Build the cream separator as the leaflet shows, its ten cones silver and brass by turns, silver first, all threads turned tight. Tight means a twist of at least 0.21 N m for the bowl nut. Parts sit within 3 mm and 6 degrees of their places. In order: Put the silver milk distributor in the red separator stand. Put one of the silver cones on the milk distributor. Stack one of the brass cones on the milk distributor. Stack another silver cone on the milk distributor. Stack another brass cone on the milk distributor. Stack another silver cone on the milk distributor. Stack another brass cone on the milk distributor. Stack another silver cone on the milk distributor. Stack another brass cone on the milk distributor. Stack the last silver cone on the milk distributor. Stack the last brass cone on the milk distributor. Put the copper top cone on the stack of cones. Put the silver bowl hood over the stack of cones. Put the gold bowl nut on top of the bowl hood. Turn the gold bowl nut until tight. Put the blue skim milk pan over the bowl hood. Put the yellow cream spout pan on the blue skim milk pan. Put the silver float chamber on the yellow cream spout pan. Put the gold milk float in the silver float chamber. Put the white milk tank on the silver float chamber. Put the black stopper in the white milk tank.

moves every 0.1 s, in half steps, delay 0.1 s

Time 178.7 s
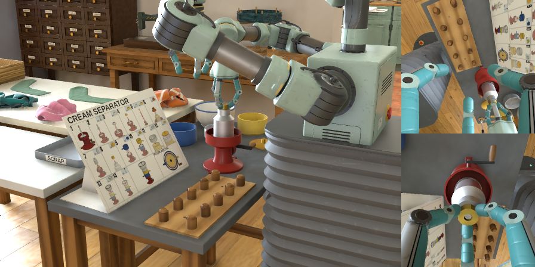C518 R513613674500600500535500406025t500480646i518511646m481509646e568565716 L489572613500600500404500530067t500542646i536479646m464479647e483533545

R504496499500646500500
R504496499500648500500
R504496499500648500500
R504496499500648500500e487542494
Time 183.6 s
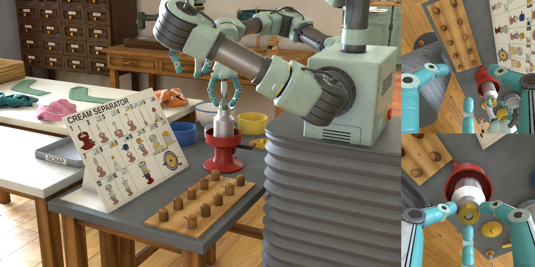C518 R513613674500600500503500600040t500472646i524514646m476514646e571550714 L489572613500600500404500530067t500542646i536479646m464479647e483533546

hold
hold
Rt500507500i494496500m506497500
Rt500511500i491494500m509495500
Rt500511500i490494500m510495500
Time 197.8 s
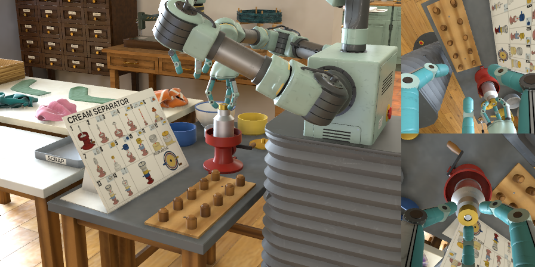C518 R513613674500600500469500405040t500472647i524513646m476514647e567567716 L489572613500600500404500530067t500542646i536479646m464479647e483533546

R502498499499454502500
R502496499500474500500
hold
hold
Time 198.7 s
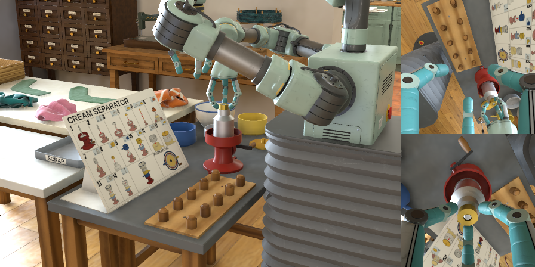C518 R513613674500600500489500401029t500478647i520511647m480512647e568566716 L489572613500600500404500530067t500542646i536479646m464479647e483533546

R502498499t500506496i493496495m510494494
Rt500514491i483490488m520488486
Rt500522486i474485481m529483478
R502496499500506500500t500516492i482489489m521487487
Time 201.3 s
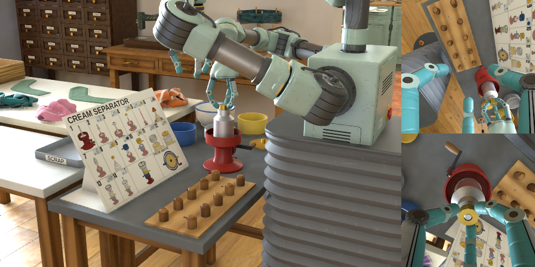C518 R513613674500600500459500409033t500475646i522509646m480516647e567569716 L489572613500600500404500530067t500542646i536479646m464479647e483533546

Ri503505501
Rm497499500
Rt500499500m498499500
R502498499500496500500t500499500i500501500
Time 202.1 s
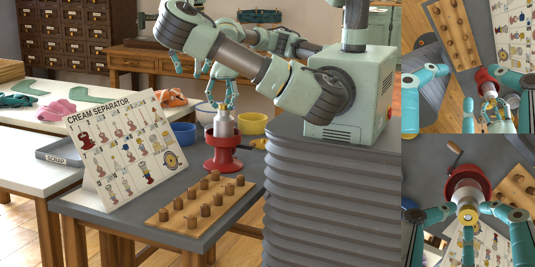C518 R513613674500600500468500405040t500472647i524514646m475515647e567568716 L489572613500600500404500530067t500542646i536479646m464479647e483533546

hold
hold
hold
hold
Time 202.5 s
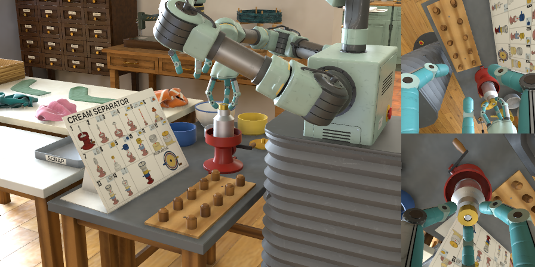C518 R513613674500600500476500403040t500472647i524514646m475515647e567568716 L489572613500600500404500530067t500542646i536479646m464479647e483533546

Rt500509500i493496500m507496500
Rt500512500i490495500m510494500
Rt500512500i490495500m510494500
Rt500502499i498499499m503498499
Rt500510494i489493493m513492492
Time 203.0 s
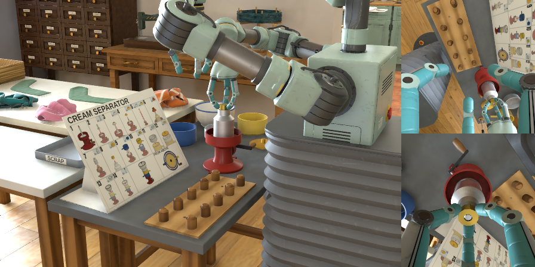C518 R513613674500600500476500403027t500479648i518511648m480512648e568568716 L489572613500600500404500530067t500542646i536479646m464479647e483533546

Rt500518489i478487485m524486484
Rt500517491i480489488m522487487
Rt500515493i482490490m519488489
R502496499500496500500
R501496498500488500500
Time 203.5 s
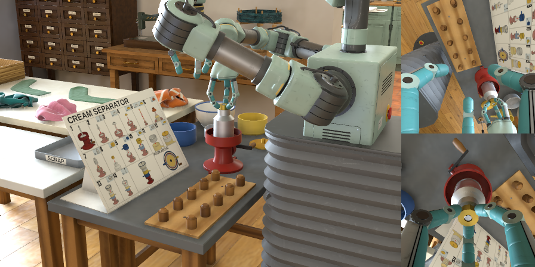C518 R513613674500600500476500403025t500480646i517510646m481512646e567568716 L489572613500600500404500530067t500542646i536479646m464479647e483533546

R501496498500482500500
R501496498502480501500
R502496499502478501500t500516492i482489489m521488488
R501496498499478502500t500518491i480487487m524487486
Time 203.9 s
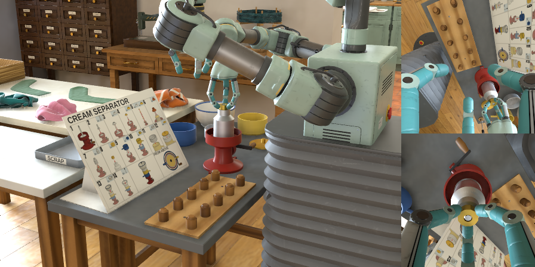C518 R513613674500600500486500401025t500480646i517511646m480510646e567567716 L489572613500600500404500530067t500542646i536479646m464479647e483533546

R501496498499478502500t500520489i478485485m527487483
R501496498500478500500t500521489i477483484m529487482
R501494498500478500500
R501494498500478500500i479482484
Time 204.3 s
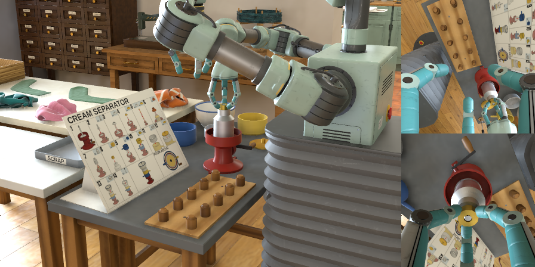C518 R513613674500600500499500400025t500481646i515512645m479508646e568566716 L489572613500600500404500530067t500542646i536479646m464479647e483533546

R501494498500478500500i479481484m530489482
R501496498500478500500
R501496496500480500500i480479484m532491482
Ri481478484m532492482
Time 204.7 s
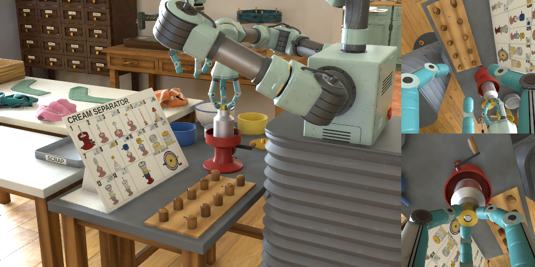C518 R513613674500600500511500401025t500481646i514514645m479507646e568565716 L489572613500600500404500530067t500542646i536479646m464479647e483533546

hold
Ri482476484m533494481
hold
Rt499521489i483475484m534495481
Rt499516492i484482488m526492486
Rt500506498i495493497m509498497
Rt500499500i501500500m499500500
Rt500498500i502501500m499502500
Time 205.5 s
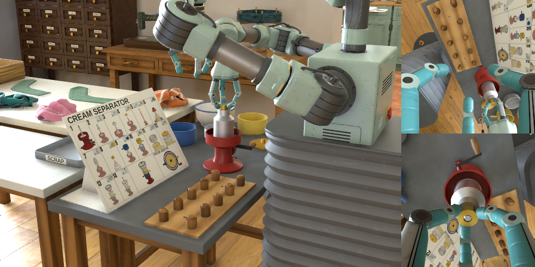C518 R513613674500600500514500401027t500479646i515514645m477506646e568565716 L489572613500600500404500530067t500542646i536479646m464479647e483533546

R501496498t500497500i503501500m498503500
Rt500497499i503502500m497503500
Rt500495499i506501500m497505500
Rt500496500i506500501m499504500
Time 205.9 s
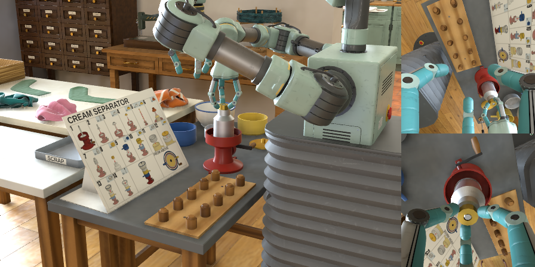C518 R513613674500600500515500401035t500475646i518516646m475510646e568565716 L489572613500600500404500530067t500542646i536479646m464479647e483533545

Ri506499501m500504500
Ri504499501
hold
R502498499500494500500i501499500
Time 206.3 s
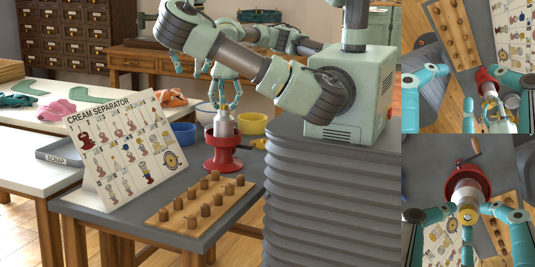C518 R513613674500600500515500401040t500472646i524515647m475513646e568565716 L489572613500600500404500530067t500542646i536479646m464479647e483533546

R502498499500484500500m500501500
R502498499500468500500
R502496499500456500500
R501496498500464500500
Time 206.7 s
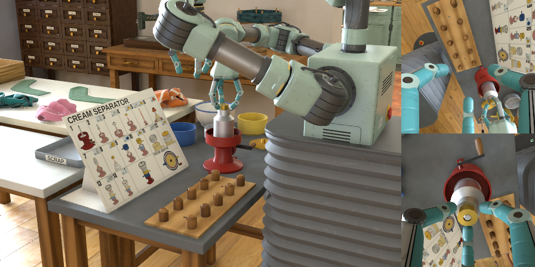C518 R513613674501600500530500405041t500472646i524514646m475514646e568564716 L489572613500600500404500530067t500542646i536479646m464479647e483533546

hold
hold
R502498499
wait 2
Rt500508500i493496500m507496500
Rt500511500i490494500m510495500
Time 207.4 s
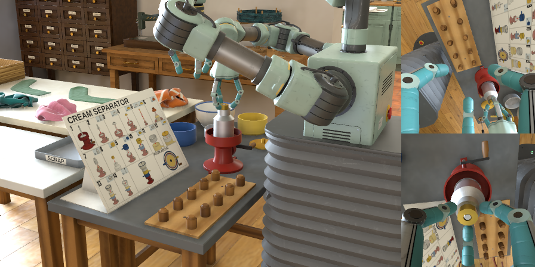C518 R513613674500600500538499408040t500472646i524514646m475514646e568563716 L489572613500600500404500530067t500542646i536479646m464479647e483533546

Rt500511500i490494500m510494500
Rt500500499i498499500m502499500
Rt500508496i490494494m510494494
Rt500517490i480488486m521487486
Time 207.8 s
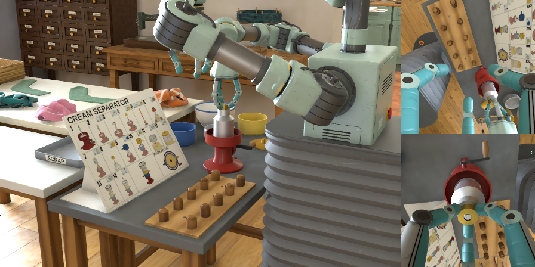C518 R513613674500600500538499407028t500478647i518511647m480512648e568563716 L489572613500600500404500530067t500542646i536479646m464479647e483533546

Rm521488487
Rt500515493i483490490m519489489
R502496499501504502500
R502496499501510502500
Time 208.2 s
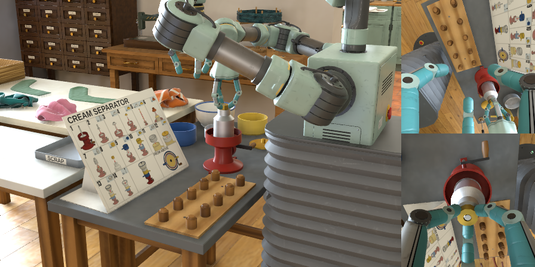C518 R513613674500600500538499407025t500479646i517510646m481511646e568564716 L489572613500600500404500530067t500542646i536479646m464479647e483533546

R502496499500516500500
R502496499500520500500
R502496499500520500500t500516492i481490489m519487488
R502496499500520500500t500518491i478489487m521485486
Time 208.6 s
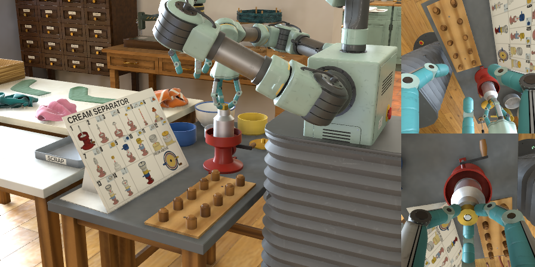C518 R513613674500600500529500404025t500479646i518509646m482512646e568564716 L489572613500600500404500530067t500542646i536479646m464479647e483533546

R502496499500522500500t500520489i475489484m523483484
R502496499500522500500t500521489i473489483m523481483
R502496499500522500500
R504496499500522500500i472490483m521480484
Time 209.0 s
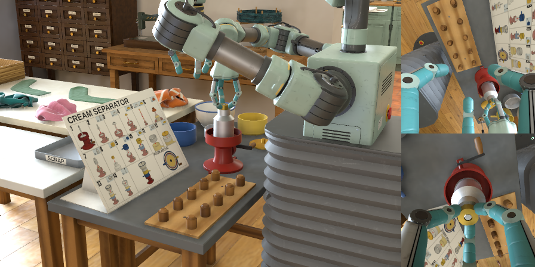C518 R513613674500600500518500402025t500480646i519507646m484513645e568565716 L489572613500600500404500530067t500542646i536479646m464479647e483533545

R504496499500520500500
Ri471492483m520478484
hold
Ri472494484m520476483
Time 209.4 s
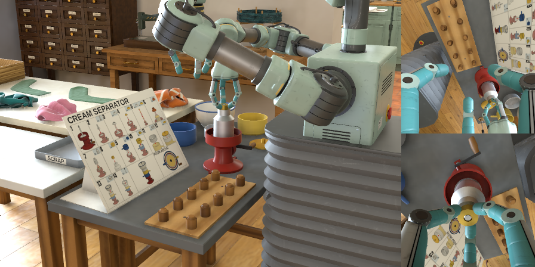C518 R513613674500600500508500400024t500480645i518506645m484514645e568566716 L489572613500600500404500530067t500542646i536479646m464479647e483533546

hold
Ri473495485m520474483
Rt500516492i481493489m519482487
Rt500506498i492499497m506493497
Rt500499500i501500500m499500500
Rt500498500i501501500m498501500
Rt500497500i502502500m497501500
Rt500496500i503502500m497501500
Rt500491500i508508500m491502500
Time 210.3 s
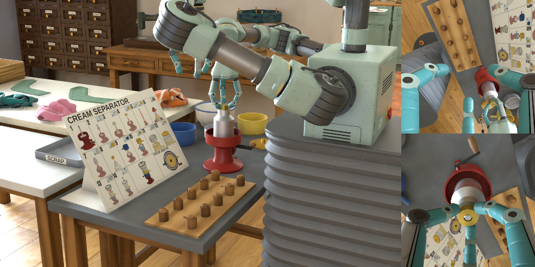C518 R513613674500600500508500400032t500476646i521508646m480516646e568565716 L489572613500600500404500530067t500542646i536479646m464479647e483533546

Ri508508501m492501501
Ri506507501
Rt500498501
Rm499499500
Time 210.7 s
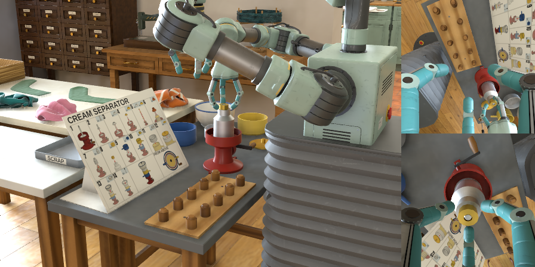C518 R513613674500600500508500400048t500468646i528515646m473517647e568565716 L489572613500600500404500530067t500542646i536479646m464479647e483533546

R499498498500508500500i500501500m499499500
R494498498500516500500
R492498498500520500500
R492498500500522500500
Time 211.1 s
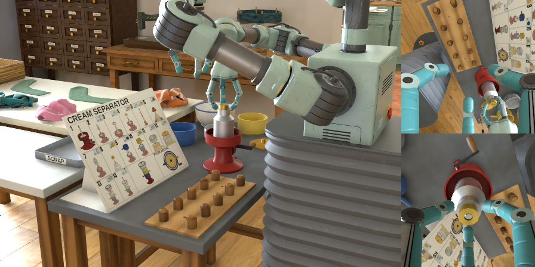C518 R512613674500600500501500400048t500468647i528516646m472516647e567566716 L489572613500600500404500530067t500542646i536479646m464479647e483533546

R494498498t500499500
R498498499500508500500
hold
hold
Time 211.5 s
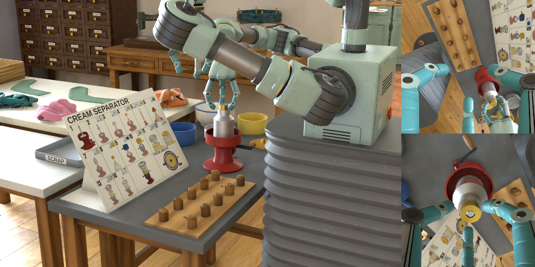C518 R511613674500600500494500400049t500467647i528516646m472516647e567566716 L489572613500600500404500530067t500542646i536479646m464479647e483533546

Rt500505500i497498500m504498500
Rt500506500i496498500m505497500
Rt500506500i496498500
Rt500506500i496498500m505497500
Rt500506500i496498500m505497500
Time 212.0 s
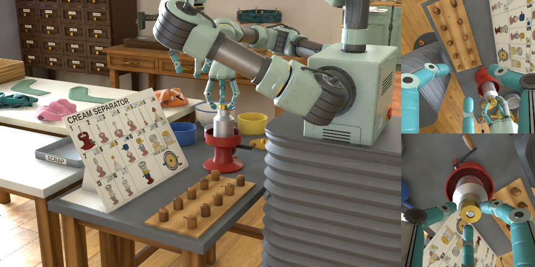C518 R511613674500600500494500400039t500473647i525514647m477513647e567566716 L489572613500600500404500530067t500542646i536479646m464479647e483533546

Rt500506500i500499500m505497500
Rt500506500i501500500m505497500
Rt500506500m505497500
Rt500500499m505497500
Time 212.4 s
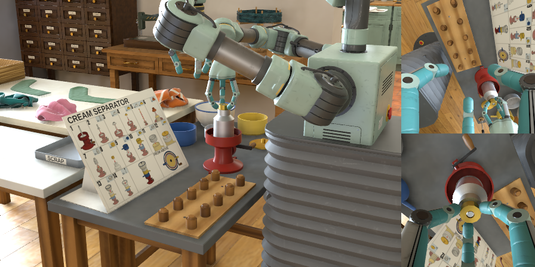C518 R511613674500600500494500400031t500479647i525514647m482510647e567566716 L489572613500600500404500530067t500542646i536479646m464479647e483533546

Rm505497500
Rm505497500
Rt500505498i495497498m505497497
Rt500512496i487493495m512493493
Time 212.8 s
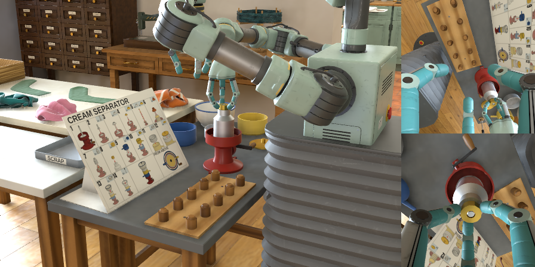C518 R511613674500600500494500400028t500479646i525514647m486508648e567566716 L489572613500600500404500530067t500542646i536479646m464479647e483533546

Rt500515494i483490492m516491489
Rt500516493i481489491m518490488
R503496497t500517492i478487489m521489486
Rt500519490i475486487m523487484
Rt500521489i473484485m525486482
Rt500524487i470483482m527485479
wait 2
R505494497500504500500t500523487
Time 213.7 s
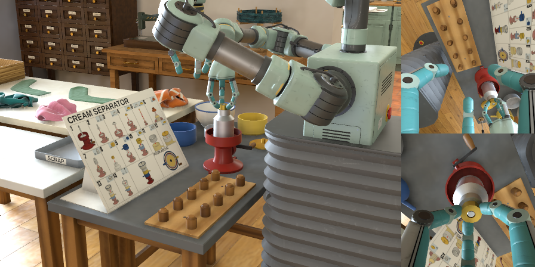C518 R511613674500600500494500400023t500482646i523514646m488507646e567566716 L489572613500600500404500530067t500542646i536479646m464479647e483533545

R505494497500508500500
R505496497500510500500
R505496497500510500500
R505496497500510500500
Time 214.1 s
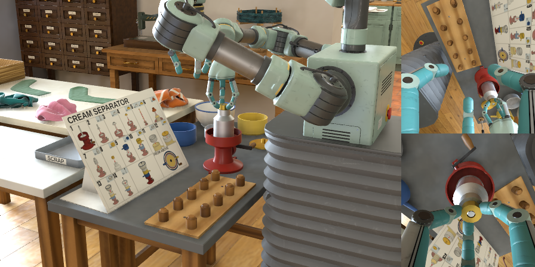C518 R511613674500600500490500400023t500482646i524513646m488507646e567566716 L489572613500600500404500530067t500542646i536479646m464479647e483533545

R505494495500510500500
R505494495500512500500
R507496496500512500500
R507496496500512500500i469485482m525484481
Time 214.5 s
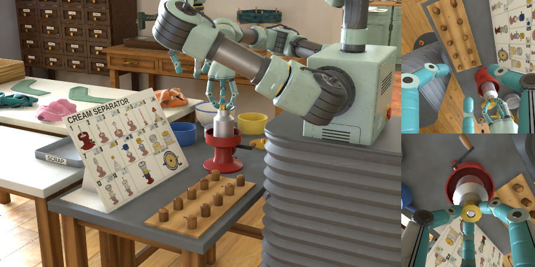C518 R511613674500600500484500401023t500482646i524512646m489508645e566567716 L489572613500600500404500530067t500542646i536479646m464479647e483533545

R507494496500512500500
R508494494500512500500
R508496494500510500500i468487482
R508496494498508499500
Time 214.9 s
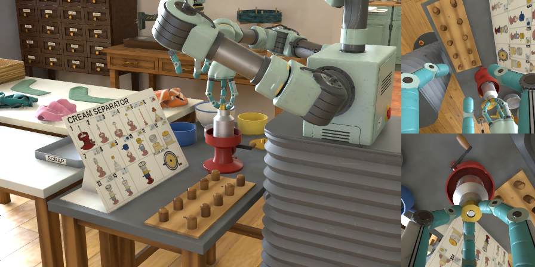C518 R511613674500600501479500402024t500482646i525511646m489509645e567567716 L489572613500600500404500530067t500542646i536479646m464479647e483533545

hold
Ri466488482m523482482
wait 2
Rt500524486i466489481m523481481
R510496492
hold
R513494491i465490481
hold
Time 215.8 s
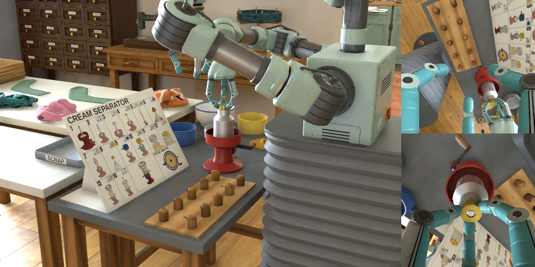C518 R511613674499600500478500402024t500482646i525512646m489509646e567567716 L489572613500600500404500530067t500542646i536479646m464479647e483532545

Ri465491481m522480481
R513496489
R515496490
hold
Rt500524487i469484482m526483479
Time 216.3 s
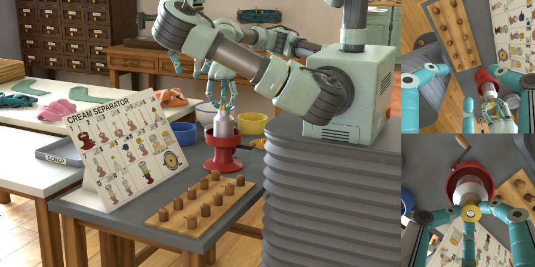C518 R511613674499600500478500402024t500482646i524512646m488508646e567567716 L489572613500600500404500530067t500542646i536479646m464479647e483532545

hold
hold
R515496490
hold
R517496490
hold
R519496491
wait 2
R522496489
hold
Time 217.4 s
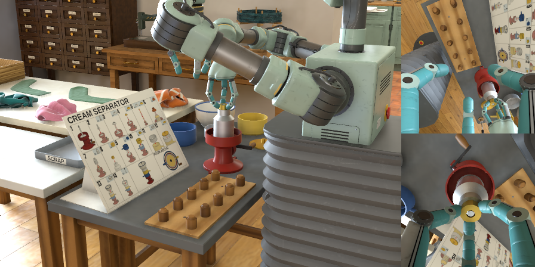C518 R511613674498600500478500402024t500481646i525511646m489508646e567567716 L489572613500600500404500530067t500542646i536479646m464479647e483532545

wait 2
R519494491499506496500
R519494491499510496500
R517494490499512496500
R517492490499514498500
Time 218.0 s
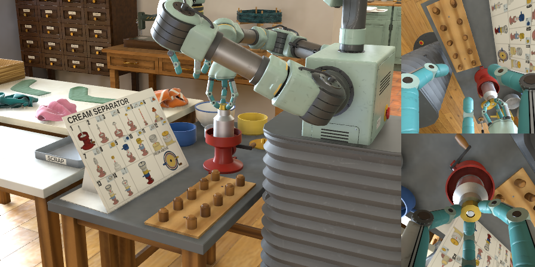C518 R511613674499600501476500403024t500481646i525511646m489509646e567567716 L489572613500600500404500530067t500542646i536479646m464479647e483532545

R517492490499514498500
R513490491499514498500
R510490492499512498500i473487484m529482478
R508490492499512498500
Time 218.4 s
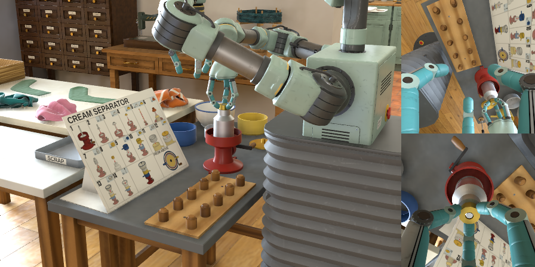C518 R512613674499600501469500405024t500481647i522510646m486510647e567568716 L489572613500600500405500530067t500542646i536479646m464479647e483532545

hold
R508490492m529480477
hold
hold
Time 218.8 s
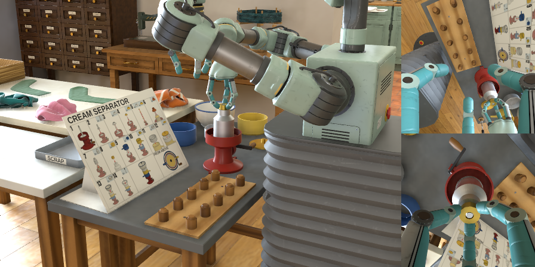C518 R512613674499600501465500406025t500481647i522509646m486511647e567568716 L489572613500600500404500530067t500542646i536479646m464479647e483532545

Rt500513494i485494493m516488490
Rt500501500i499500500m501500500
Rt500499500i501501500m499501500
Rt500498500i503502500m498501500
Rt500498499i504502500m499501499
Rt500493499i507505501m492504499
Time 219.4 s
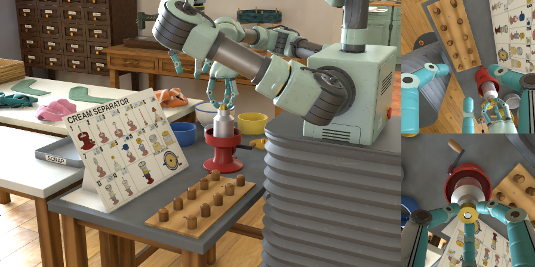C518 R513612673500600500465500406032t500476648i524510646m482513648e567567716 L490572613500600500405500530067t500542646i536479646m464479647e483532545

Rt500490498i506506500m489505498
Ri503505501m489504499
Rt500496500i500502501m495501500
Rt500500501i499500500
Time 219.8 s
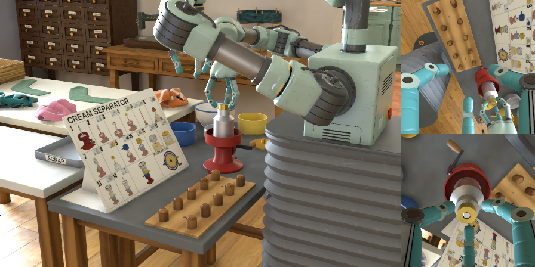C518 R513612673500600500465500406050t500467646i529516646m472517646e567568716 L489572613500600500404500530067t500542646i536479646m464479647e483533546

hold
R502496499t500501500i499500500
R502486499
R502470499
R502458499
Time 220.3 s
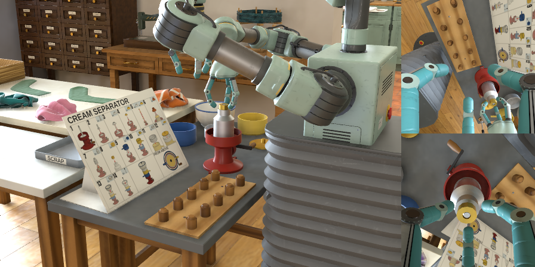C518 R513611673500600500465500406049t500468647i528516647m472516647e567566716 L489572613500600500404500530067t500542646i536479646m464479647e483533546

R501454498
R501464498
R501476498
R502490499
